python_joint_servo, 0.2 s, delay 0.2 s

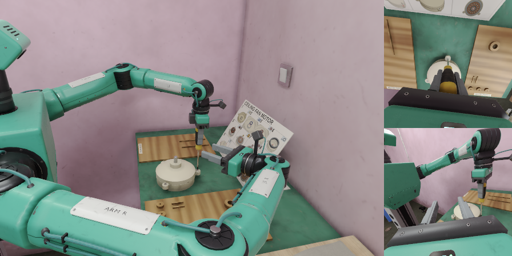R joints 89 48 -97 80 0 82 -98, 591 -163 262, -42 91 -3, 91 42 0, 50. L joints 103 16 -99 75 -77 89 -141, 667 43 193, -1 1 -100, -32 -95 -1, 29. Torso joints 625. Base. Camera 207 -744 651, 43 80 -41, 88 -47 2
right.servo_j([1.559, 0.831, -1.690, 1.403, -0.004, 1.432, -1.703])
right.gripper.move(0.050)
left.servo_j([1.799, 0.286, -1.726, 1.314, -1.336, 1.556, -2.463])
left.gripper.move(0.029)
torso.move(0.625)
base.move(0.000, 0.000, 0.000)

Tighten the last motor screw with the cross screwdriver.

right.servo_j([1.560, 0.832, -1.690, 1.405, -0.004, 1.432, -1.703])
left.servo_j([1.836, 0.286, -1.772, 1.319, -1.293, 1.517, -1.784])
left.gripper.move(0.019)
